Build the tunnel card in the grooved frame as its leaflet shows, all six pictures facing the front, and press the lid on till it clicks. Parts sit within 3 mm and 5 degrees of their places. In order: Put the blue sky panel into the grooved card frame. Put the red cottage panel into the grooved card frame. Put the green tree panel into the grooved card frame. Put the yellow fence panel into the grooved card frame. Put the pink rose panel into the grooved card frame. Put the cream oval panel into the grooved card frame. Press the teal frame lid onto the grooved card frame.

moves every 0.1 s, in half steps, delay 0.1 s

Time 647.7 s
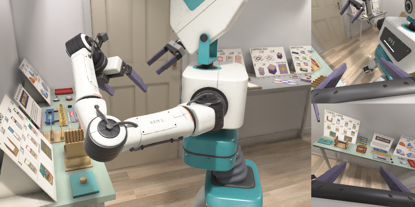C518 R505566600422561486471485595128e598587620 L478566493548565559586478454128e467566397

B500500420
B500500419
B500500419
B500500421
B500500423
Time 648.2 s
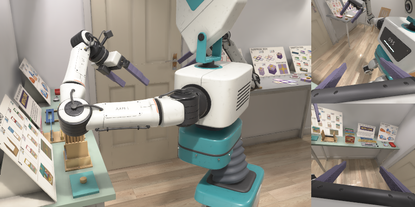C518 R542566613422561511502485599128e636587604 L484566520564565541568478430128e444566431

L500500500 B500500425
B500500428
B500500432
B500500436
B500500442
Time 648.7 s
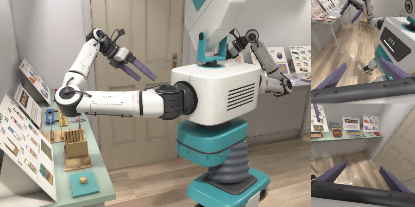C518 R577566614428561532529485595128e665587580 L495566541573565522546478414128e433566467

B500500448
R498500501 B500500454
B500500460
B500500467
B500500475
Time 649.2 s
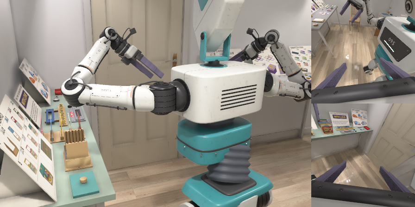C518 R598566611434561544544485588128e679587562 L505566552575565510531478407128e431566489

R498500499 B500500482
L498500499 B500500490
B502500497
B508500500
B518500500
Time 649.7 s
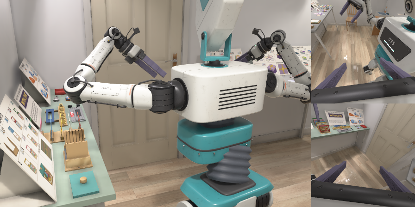C518 R601565610436561546548485587128e681586559 L507565555576565507528478406128e430566495

B529500500
B539500500
B547500500
B554500499
B560500499
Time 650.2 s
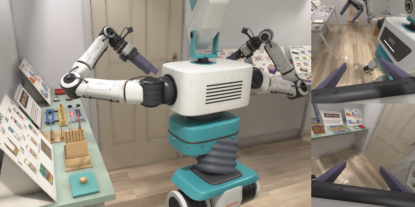C518 R591566630436561546548485587128e670586579 L496566575576565507528478406128e420566515

B563500500
B564500500
B565500500
R500500500 L501500498 B563500500
B559500500
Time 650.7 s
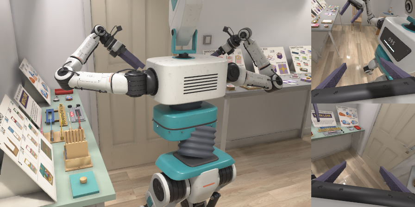C518 R574566663436562546548485587128e654586611 L480566607576565507528478406128e403566547

B554500499
B548500499
B539500500
B530500500
R501498496 B520500500
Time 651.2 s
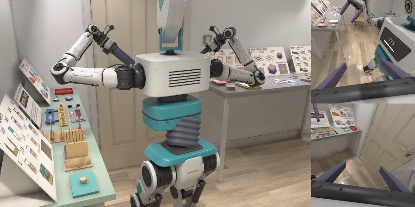C518 R563566685436562546548485587128e643586632 L468566629576565507527478406128e392566569

B509500500
B501500502
B499500506
B500500512
B501500518
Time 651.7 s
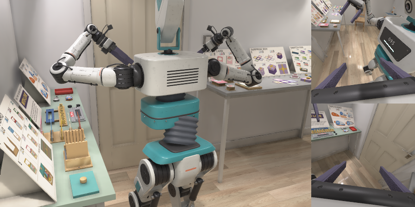C518 R559566687435562544546485588128e641586636 L466566629576565509530478407128e391566569

B501500523
B500500529
R498500499 B500500534
B500500539
L498500499 B500500544
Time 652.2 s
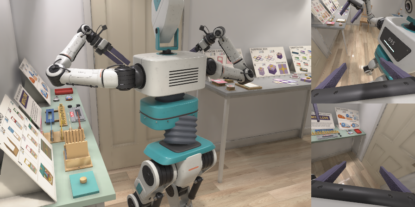C518 R545566690430562537535485592128e631586650 L459566622574565517540478411128e392566553

B500500549
B500500553
B500500558
B500500562
B500500565
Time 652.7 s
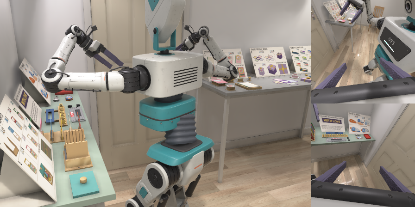C518 R518566692424562521515485598128e611586671 L448566607569565533558478422128e398566524

B500500569
B500500572
R498500499 B500500574
B500500577
B500500579
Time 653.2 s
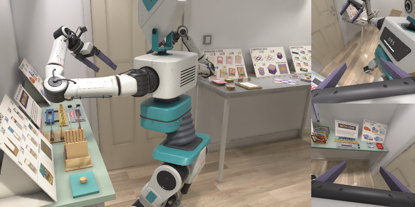C518 R483566685421562499487485598128e578586691 L440566584557565551578478441128e414566490

L501500498 B500500581
B500500582
B500500583
B500500583
B500500583
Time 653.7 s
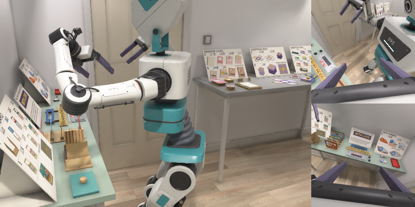C518 R447566665426562474457485589128e536586701 L439566556538565566592478469128e444566459

B500500583
B500500583
B500500582
B500500580
B500500578
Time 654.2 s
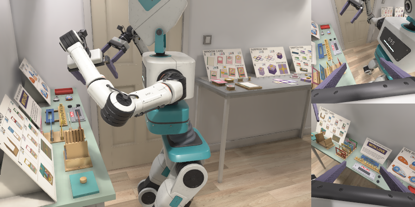C518 R420566635438562452431485571128e493586698 L446566529515565575598478499128e482566439

B500500576
B500500574
B500500571
B500500567
B500500564
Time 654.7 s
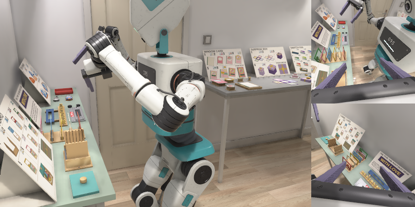C518 R405566603454562436414485548128e457586683 L460566509493565576594478527128e519566432

B500500560
B500500556
R499500502 B500500552
B500500547
L498500501 B500500542
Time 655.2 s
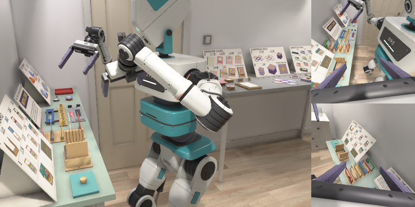C518 R399566577468562428406485529128e434586666 L473566496477565573586478546128e548566434

B500500537
B500500532
B500500527
R501498502 B500500522
B500500516
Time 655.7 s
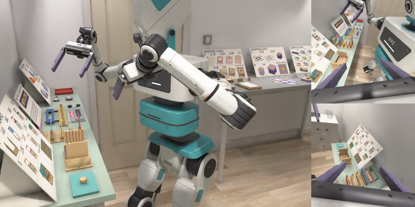C518 R399566562477562425403485518128e423586655 L482566491469565570580478556128e563566437

R499500502 B500500510
hold
hold
hold
hold
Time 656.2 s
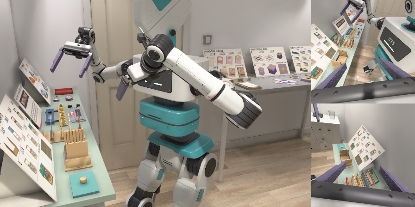C518 R399566561478562424402485516128e421586653 L483566490468565569579478557128e565566438

R490514499502494499488
R477532500503486497462
R460554501506478493500
R448570502508470492460
R443578503511468491468
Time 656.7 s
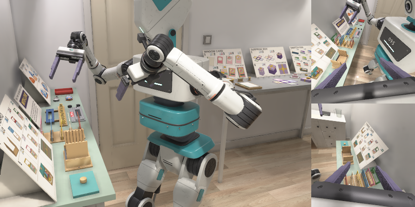C518 R389579561497566425401490495067e423588653 L483566490468565569579478557128e565566438

R441578504511468491460
R443576505510468493500
R445572503510468494483
R455556504507476496500
R470538504505486497500
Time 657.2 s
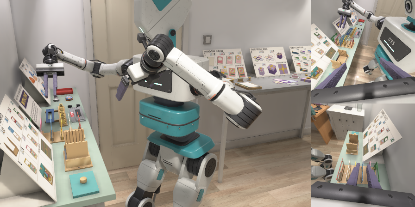C518 R376597562521571433405499469026e416576651 L483566490468565569579478557128e565566438

R487518503502492499500
R496504499
hold
hold
R502518492
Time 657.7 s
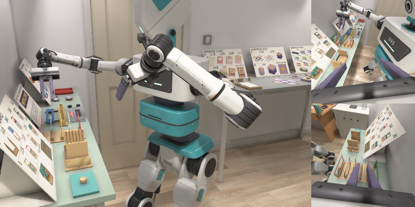C518 R374599562524572435406500466026e415573650 L483566490468565569579478557128e565566438

R504540485
R509566475
R511580470500500500494
R508570477
R506550485
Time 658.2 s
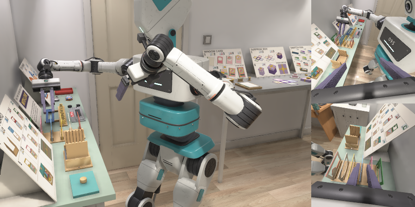C518 R376616556524572435406500465026e416574650 L483566490468565569579478557128e565566438

R502526492
hold
hold
hold
hold
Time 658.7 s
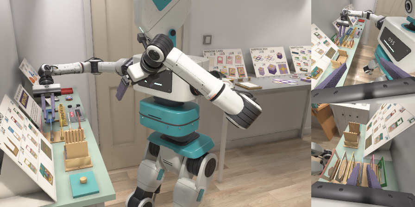C518 R377619555524572435406500466020e416574650 L483566490468565569579478557128e565566438

R500500500500500500480
hold
hold
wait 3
R500482500
R500462500
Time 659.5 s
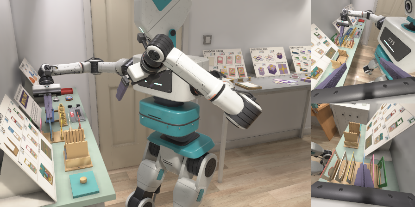C518 R377619555524572435406500466001e415574650 L483566490468565569579478557128e565566438

R504438495
R507420490
R515410477
R525412463502498501500
R540428447
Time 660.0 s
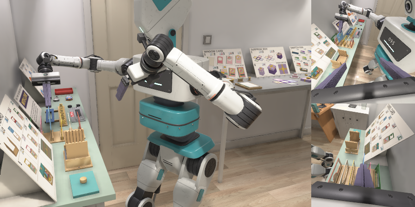C518 R379599551524572435406500466001e413566648 L483566490468565569579478557128e565566438

R550448433502500501500
R558472425504500501500e487448473
R561490422e486454469
R562498420502500501500e487450465
R562500418
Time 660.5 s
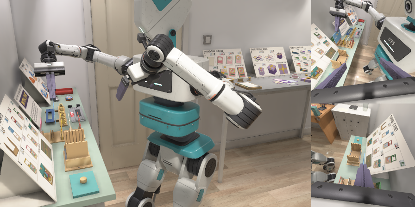C518 R394589532523575438406500465001e409550639 L483566490468565569579478557128e565566438

R564502418502500501500
R560502419
R553504421499500502500
R544510425499502502500
R532510438
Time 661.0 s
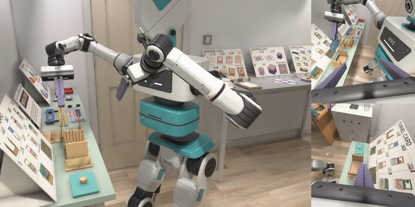C518 R410590509522577440406500465001e406533622 L483566490468565569579478557128e565566438

R518508457498500499500
R506504479
hold
hold
R500500500
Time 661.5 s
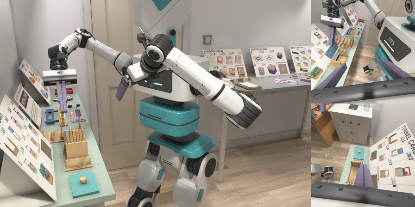C518 R413591501522577440406500465001e406531616 L483566490468565569579478557128e565566438

hold
R498506499
R498510499
R500510500
R500510500
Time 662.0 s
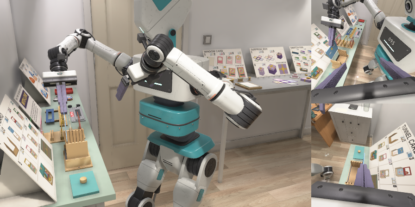C518 R413593501522576439406500465001e406531616 L483566490468565569579478557128e565566438

R500512500
R500512500
R501508498
R502506494
R501504496498500499500
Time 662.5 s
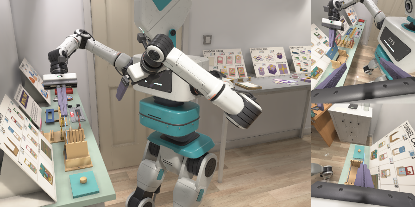C518 R413595501522576439406500465001e405531615 L483566490468565569579478557128e565566438

R499504502497500497500
R498506506495500496500
R498508506492500498500
R496506505492500498500
R497504503
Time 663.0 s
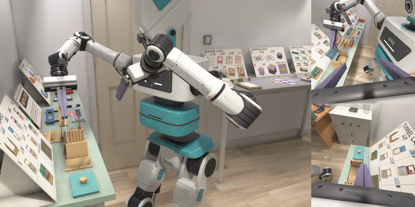C518 R413597502524572435406500465001e404536619 L483566490468565569579478557128e565566438

R499502502498500499500
hold
hold
R500514500
R500532500e493516496
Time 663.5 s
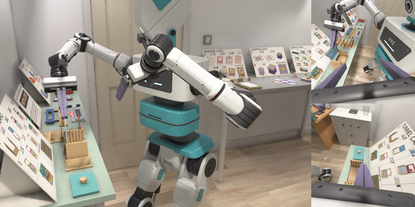C518 R413598502524572435406500465001e404537620 L483566490468565569579478557128e565566438

R500552500
R498564499
R498564499
R500556500
R499542502
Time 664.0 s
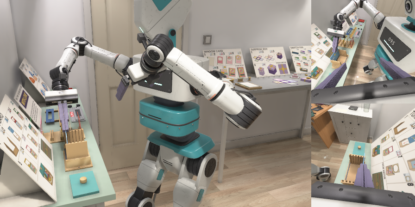C518 R413614502524572435406500465001e401542617 L483566490468565569579478557128e565566438

R499528502500500500513
R500514500
hold
hold
hold
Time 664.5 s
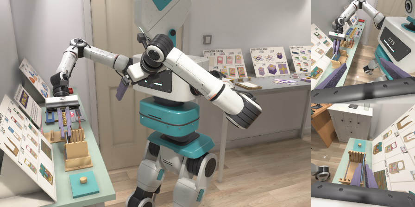C518 R413618502524572435406500465014e401543616 L483566490468565569579478557128e565566438

R500500500
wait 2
R498486508500500500506
R495470519500500500512
R492460543
R489460568
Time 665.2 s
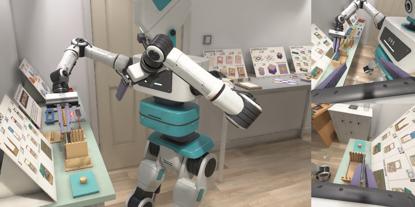C518 R412613507524572435406500465026e403543623 L483566490468565569579478557128e565566438

R488474586498500499500
R492490595
R494498598499500498500
R494498598
R494500598500498500500e561640558
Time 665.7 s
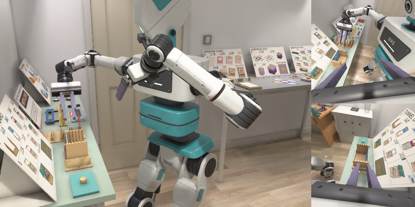C518 R409608533524570433406500466026e414571650 L483566490468565569579478557128e565566438

R494500598500498500500e565618541
R493500600501498498500e565594528
R491498599e561576521
R492498597501500498500e556558516
R494500590e550542514
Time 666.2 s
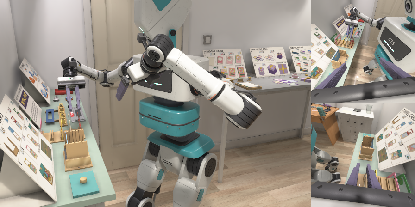C518 R408608559525568431406499466026e433597657 L483566490468565569579478557128e565566438

R495500569
R497500549501498498500
R497500524
hold
R499500502
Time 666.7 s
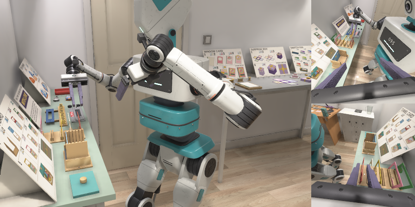C518 R407607571525568431406500465026e438602658 L483566490468565569579478557128e565566438

hold
R500502500
R501510496
R504520493
R506532487
R506542485500500500494
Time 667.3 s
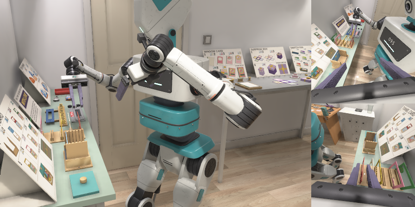C518 R407611570526568431406500465026e440603658 L483566490468565569579478557128e565566438

R505538489
R502526492
R501514498
R500504500
hold
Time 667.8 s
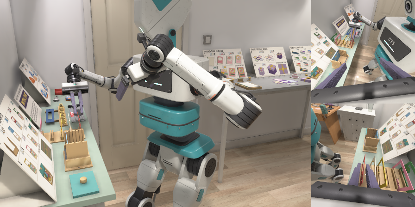C518 R408618567526568431406500465020e442605658 L483566490468565569579478557128e565566438

R500500500501500502480
hold
R500500500500500500500
hold
hold
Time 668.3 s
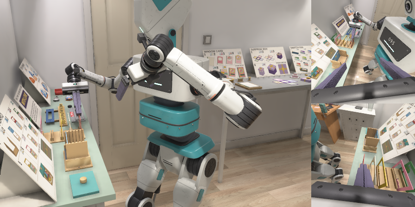C518 R408618567525568432406500465001e442605658 L483566490468565569579478557128e565566438

hold
R500482500
R500462500
R502438494
R503420488
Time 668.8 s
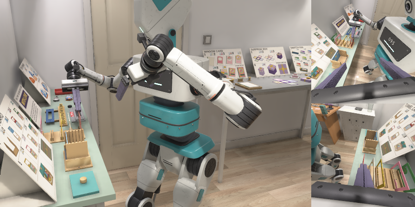C518 R408610567525568432406500465001e438602658 L483566490468565569579478557128e565566438

R506410472
R506412456e440430492
R508428434502500501500e437416487
R509450415
R508472405502500501500
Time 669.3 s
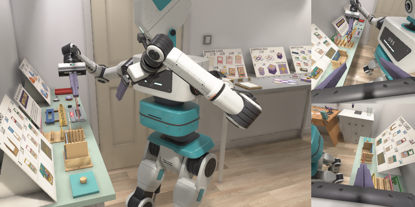C518 R410589552525570433406500465001e421582654 L483566490468565569579478557128e565566438

R507488400502500501500
R508496396501502502500
R508502396501502502500
R508502398502500501500e464400428
R508502398
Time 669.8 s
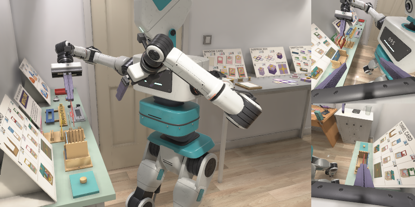C518 R412588524525573437406501465001e408552640 L483566490468565569579478557128e565566438

R512508404499502502500
R515510415
R514510433
R511508453
R506504477
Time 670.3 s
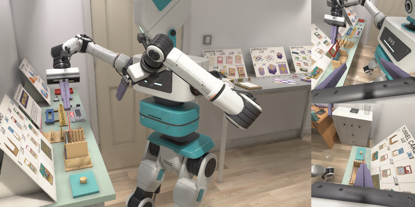C518 R416590503524574437406500465001e404537621 L483566490468565569579478557128e565566438

hold
hold
hold
hold
hold
R500504500
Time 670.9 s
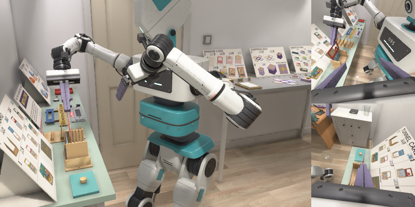C518 R416590502523573436406500466001e404537620 L483566490468565569579478557128e565566438

R498508501
R498510501
R498510501
R500512500
R500512500
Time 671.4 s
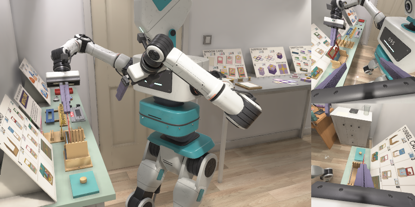C518 R416593502523573436406500466001e404538620 L483566490468565569579478557128e565566438

R500510500
R501508498
R502506494
R501504498498500499500
R499504504494500498500
